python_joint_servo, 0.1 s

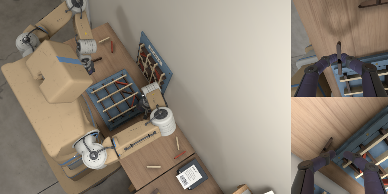R joints 100 10 -124 92 -56 9 39, 389 -141 939, -1 3 -100, -68 73 3, 15, tips 0 -16 146, 0 16 146. L joints 91 26 -117 135 -70 -17 3, 228 214 929, -2 1 -100, 97 -23 -2, 1, tips 0 9 146, 0 -9 146. Torso joints 601. Base. Camera -19 -474 2444, 28 25 -93, 83 -55 10
right.servo_j([1.745, 0.179, -2.165, 1.612, -0.969, 0.159, 0.675])
right.gripper.move(0.015)
right.move_thumb(0.000, -0.016, 0.146)
right.move_index(0.000, 0.016, 0.146)
left.servo_j([1.596, 0.449, -2.048, 2.358, -1.223, -0.291, 0.049])
left.gripper.move(0.001)
left.move_thumb(0.000, 0.009, 0.146)
left.move_index(0.000, -0.009, 0.146)
torso.move(0.601)
base.move(0.000, 0.000, 0.000)

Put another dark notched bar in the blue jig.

right.servo_j([1.773, 0.324, -2.206, 1.660, -0.966, 0.154, 0.573])
right.move_thumb(0.000, -0.015, 0.146)
right.move_index(0.000, 0.015, 0.146)
left.servo_j([1.590, 0.343, -2.002, 2.298, -1.232, -0.238, 0.269])
left.gripper.move(0.000)
left.move_thumb(0.000, -0.012, 0.135)
left.move_index(0.000, 0.021, 0.129)
